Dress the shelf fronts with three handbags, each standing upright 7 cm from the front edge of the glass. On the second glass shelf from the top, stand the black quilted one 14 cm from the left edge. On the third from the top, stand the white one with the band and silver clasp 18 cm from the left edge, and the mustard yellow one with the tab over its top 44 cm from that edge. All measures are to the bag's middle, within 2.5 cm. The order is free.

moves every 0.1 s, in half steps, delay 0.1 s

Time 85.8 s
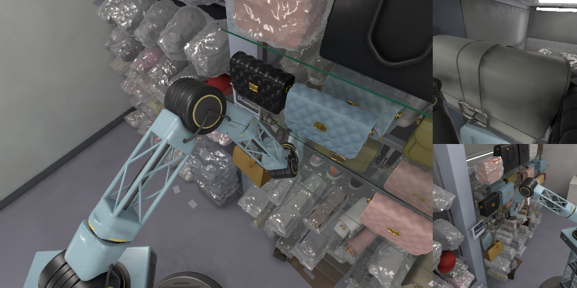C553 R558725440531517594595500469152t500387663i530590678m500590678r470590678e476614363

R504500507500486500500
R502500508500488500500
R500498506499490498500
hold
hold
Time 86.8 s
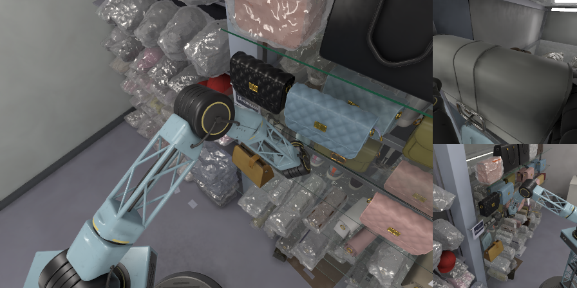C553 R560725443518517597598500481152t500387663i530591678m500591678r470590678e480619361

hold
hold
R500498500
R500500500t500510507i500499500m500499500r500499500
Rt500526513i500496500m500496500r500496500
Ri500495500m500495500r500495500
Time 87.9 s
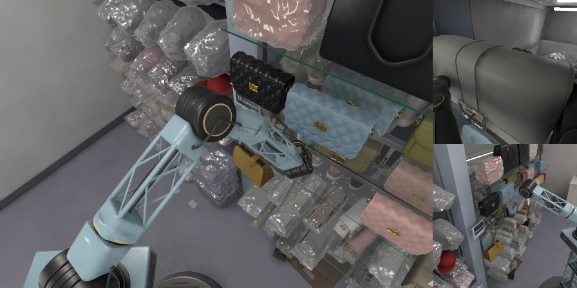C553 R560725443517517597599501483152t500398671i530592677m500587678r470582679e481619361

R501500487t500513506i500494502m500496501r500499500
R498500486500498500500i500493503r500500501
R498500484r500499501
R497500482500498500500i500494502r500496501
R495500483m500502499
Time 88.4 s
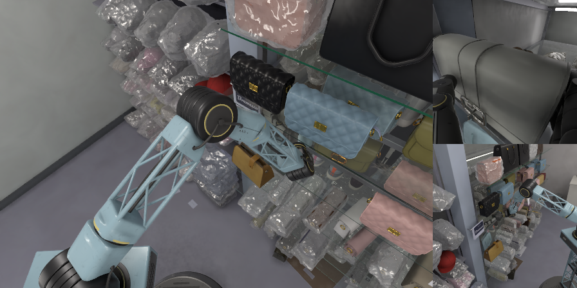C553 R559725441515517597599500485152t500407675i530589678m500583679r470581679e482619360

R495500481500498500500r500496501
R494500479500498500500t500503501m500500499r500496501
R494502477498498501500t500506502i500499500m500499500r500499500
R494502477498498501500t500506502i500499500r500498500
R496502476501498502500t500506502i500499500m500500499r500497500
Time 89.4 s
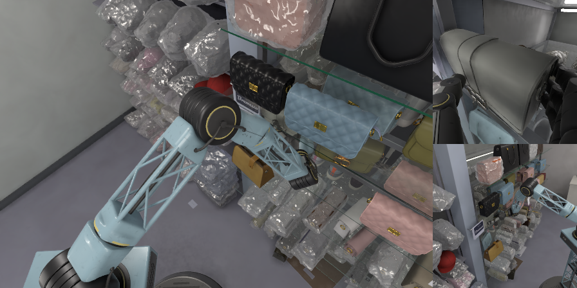C553 R557725433509517598600499491133t500421680i530582680m500577680r470578679e484618357

R492502479501498502500t500505500i500497500m500499500
R494502479500496500500t500506500i500497500m500498500r500493501
R495500481500496500500t500503499m500499499r500494500
R493498481498496501500t500497498i500500499m500501499r500496500
R493498483499496502500t500494497i500502498m500503498r500499499
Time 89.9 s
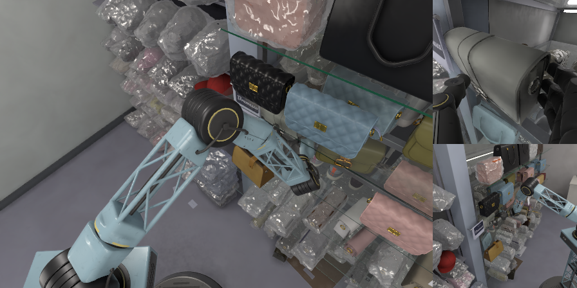C553 R555725428506517598600499494121t500428680i530577681m500573681r470573680e486618356

R496498485500496500500t500496497i500500498m500502498r500499499
R496500486500496500500t500500499i500498499m500500499r500498499
R496498486t500504500i500496500m500498500r500496500
R494498487500496500500t500505500i500496500m500497500r500496500
R497498488t500502499i500498500m500498499
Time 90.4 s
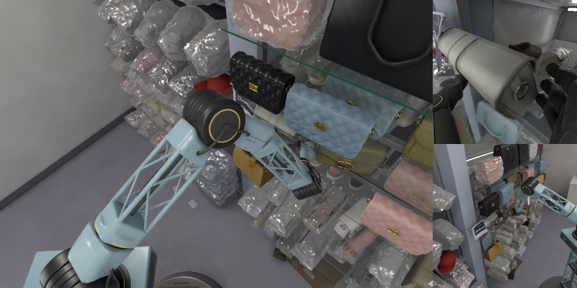C553 R554725424503518598600500497125t500424678i530575679m500572679r470569679e486617354

R497500490t500502499i500499500m500499499
R497498490500498500500t500502500i500498500m500499500r500498500e499502502
R496498493t500503500m500499500r500497500
Rt500503500i500497500
Rt500503500m500499499r500497500
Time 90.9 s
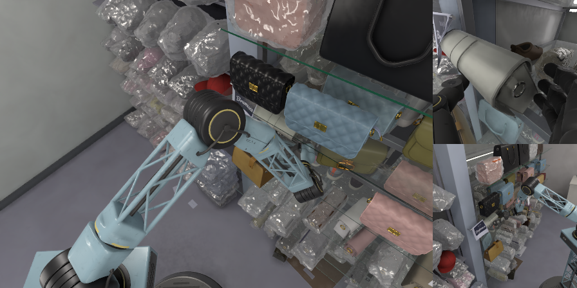C553 R553725422501517598600500499118t500427677i530572679m500568679r470565679e486617354

Rt500503500i500498500m500498499
Rt500503500i500498500r500498500
Rt500504500i500497500m500499500r500497500
Rt500504500i500497500m500499500
R502498501t500500501i500501501m500503501r500502501
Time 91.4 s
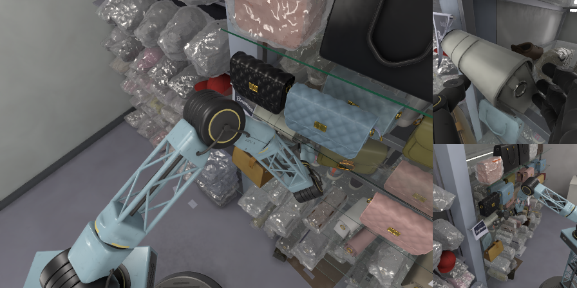C553 R552725422501517599600500499112t500430677i530569679m500565679r470562679e486617354

R506498507500502500500t500493502i500511501m500514501r500512502
R505500511500506500500t500482501i500516501m500518501r500525501
R504500514500506500500t500482499i500518498m500521498r500524498
R502500514500506500500t500485498m500514498
R501498512500506500500t500490497i500507498r500506498
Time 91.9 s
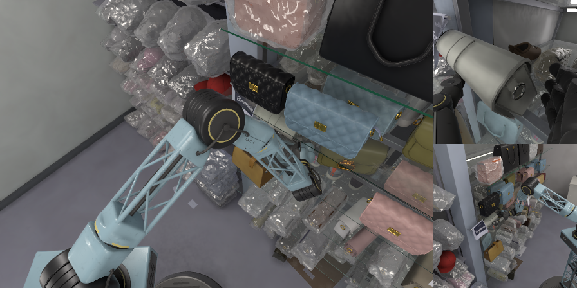C553 R554725423504517598600500496145t500416678i530584679m500584679r470584680e486617355

R501500512500506500500t500491497i500503500m500502500
R501498512500506500500t500494497
R501500512500506500500t500497498m500499500
R501500512500506500500t500500499
R501500512500506500500
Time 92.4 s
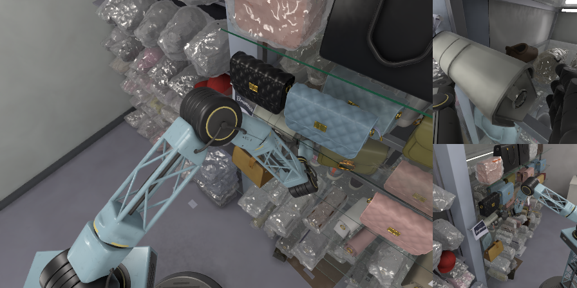C553 R554725426508517598600500492152t500403674i530591678m500591678r470590678e484616356

R501500512500506500500t500501500
R501500512500506500500t500502501
R499500513500506500500t500503502
Rt500503502
R499500504500504500500t500503502
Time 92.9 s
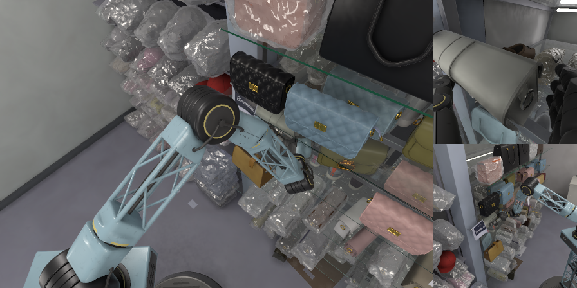C553 R555725429513517598599500487152t500404674i530591678m500590678r470590678e483616357

Rt500503502
hold
Rt500502501
hold
hold
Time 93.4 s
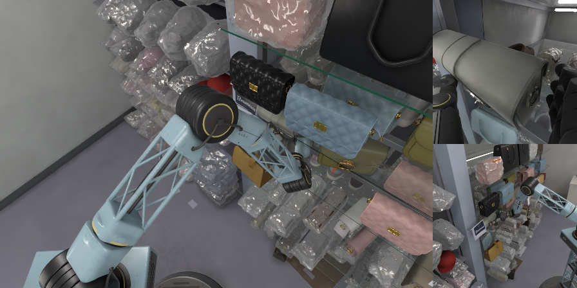C553 R555725430514517598599500486152t500407676i530591678m500590678r470590678e483615357

R506498507
R512498515500502500500
R516500521500504500500
R514502521t500500499
R512498520499504498500
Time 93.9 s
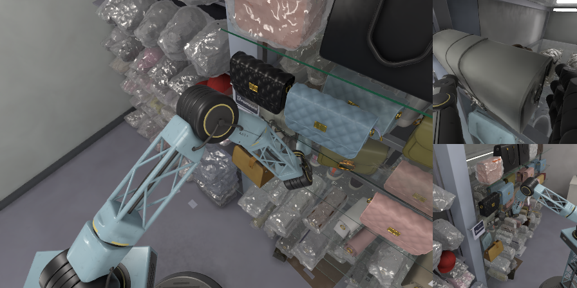C553 R557725433516517597599500484152t500408676i530591678m500590678r470590678e483616358

R512498520499506498500
R510498520500506500500t500499500
R508500523500504500500
R508498523500504500500
R506500521500504500500
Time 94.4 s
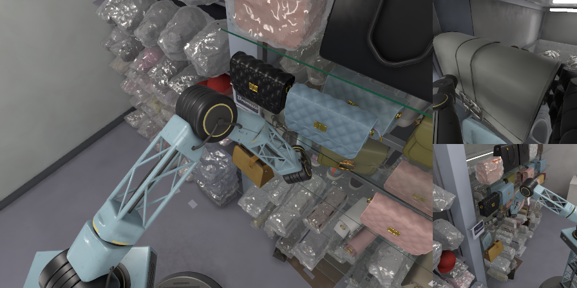C553 R560725438519517597598500481152t500407676i530591678m500590678r470590678e482617359

R502500514
hold
R499502504498502501500
hold
hold
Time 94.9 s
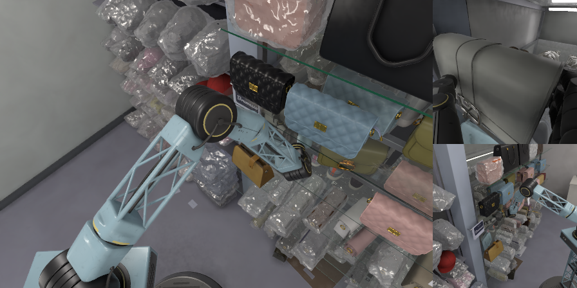C553 R561725440520517596598501480152t500407676i530591678m500590678r470590678e482618360

R497502503i500498500m500498500r500498500
R494502502i500495500m500495500r500494500
Ri500492500m500492500r500491500
R494500502i500490500m500491500r500490500
R494500500i500490499m500490499r500490499
Ri500490499m500490499r500490499e494500508
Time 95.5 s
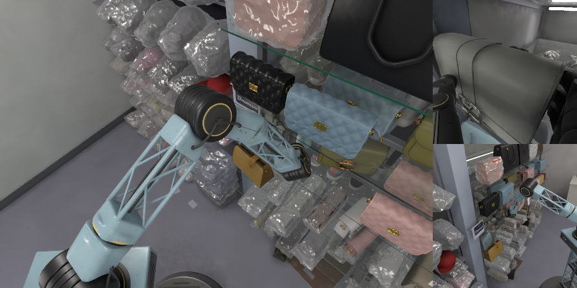C553 R560725440520518596598500480151t500407676i530581679m500581679r470580678e481617360

R496500499500500500500i500504500m500490500r500490500
R498500499m500490500r500490500
R498498494m500489500r500499501
R500498492500498500500t500501500i500499500m500500501r500498501
R498500492t500511504i500492501m500499501r500494501
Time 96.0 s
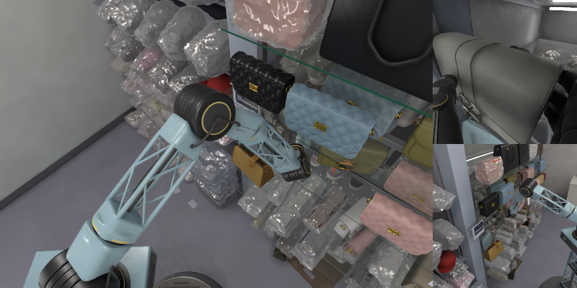C553 R559725439520518596598500480136t500407676i530582678m500566678r470569678e481617360

R500500492t500521507i500487502m500493501r500488501
R498500492t500527508i500486503m500487501r500485501
R497500490i500490502r500485501
R498500492t500523505i500492501m500489501r500484501
R500500492i500493500m500490500
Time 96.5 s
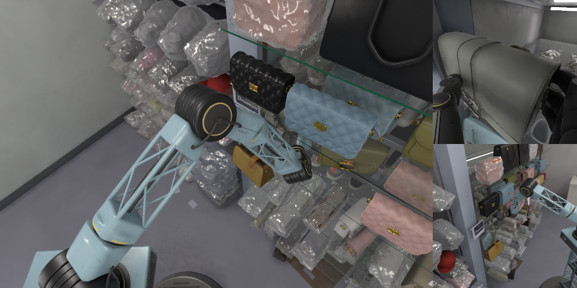C553 R559725437518518597598500481122t500416680i530570680m500561679r470565678e482617360

R500500492t500520503i500494500
R500500492t500519502i500495500m500492500r500487500
R497500490t500521501i500491500m500488499r500482499
R497500490t500524499i500489499m500486499r500481499
R497498490t500525499i500488499m500486499r500480499
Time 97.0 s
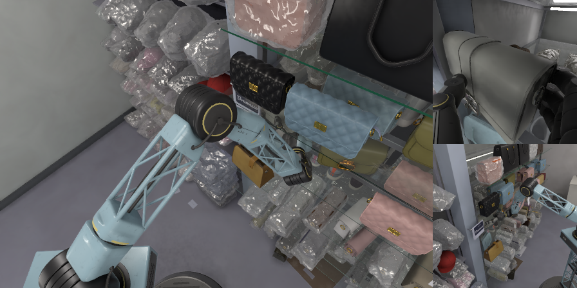C553 R559725436518518597598500481108t500424680i530564680m500555678r470559678e482617359

R497498490t500527498i500489499m500486499r500479499
Rt500529498i500489499m500485499r500478498
Rt500525498m500486499r500481498
Rt500518499i500497500m500491500r500486499
Rt500513500i500501500m500495500r500489500
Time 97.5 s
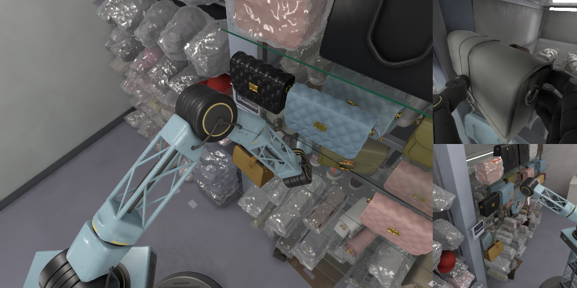C553 R559725434519518597598500481092t500430677i530552678m500545677r470550677e482616358

Rt500510500i500503500m500497500r500491500
Rt500508501i500504501m500499501r500493501
Rt500506501
Rt500505501i500501500m500500501r500494501
Rm500499500r500494500
Rt500505501
Rt500504501
Ri500501500
R498498499t500510501i500498500m500497500r500492500
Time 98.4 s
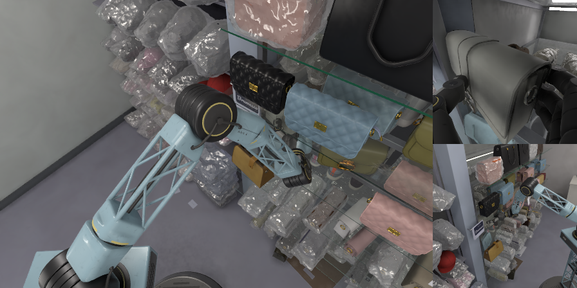C553 R559725434519518597598500481096t500427676i530556678m500546678r470550678e482616358

R496498495t500520501i500493500m500493499r500488499
R496498493t500529500i500488499m500488498r500483498
R495498491t500530500m500488498r500482498
R495498489t500533499i500488499m500485499r500478498
R494498487t500533499m500485499
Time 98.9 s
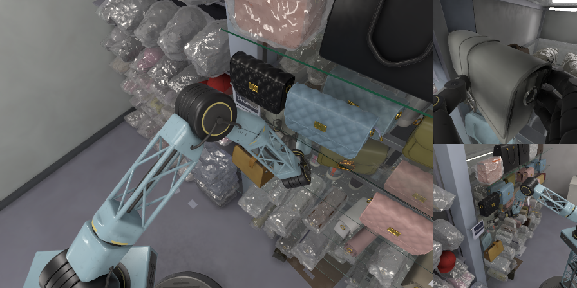C553 R558725433519518597598500481089t500431676i530550677m500543677r470547678e482615358

R495498489r500479498
R495498489t500533499i500493500
R493498489500500500500m500488499r500481498
R492498488
R492498488
